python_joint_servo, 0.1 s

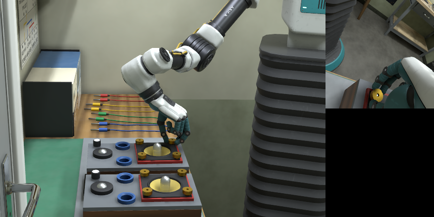R joints 28 31 72 65 -109 -95, 440 -366 130, 0 0 -100, -10 99 0, 16, tips 15 30 124, 23 61 125, 6 61 124, -10 40 63, -21 39 57. Torso joints 452. Base. Camera 1743 -95 697, -92 -21 -34, -24 97 4
arm.servo_j([0.488, 0.541, 1.253, 1.142, -1.897, -1.659])
arm.gripper.move(0.016)
arm.move_thumb(0.015, 0.030, 0.124)
arm.move_index(0.023, 0.061, 0.125)
arm.move_middle(0.006, 0.061, 0.124)
arm.move_ring(-0.010, 0.040, 0.063)
arm.move_little(-0.021, 0.039, 0.057)
torso.move(0.452)
base.move(0.000, 0.000, 0.000)

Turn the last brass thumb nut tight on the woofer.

arm.servo_j([0.329, 0.627, 1.438, 1.238, -1.645, -1.302])
arm.gripper.move(0.000)
arm.move_thumb(0.017, 0.044, 0.120)
arm.move_index(0.022, 0.053, 0.123)
arm.move_middle(0.006, 0.059, 0.123)
arm.move_ring(-0.010, 0.040, 0.061)
arm.move_little(-0.021, 0.040, 0.055)
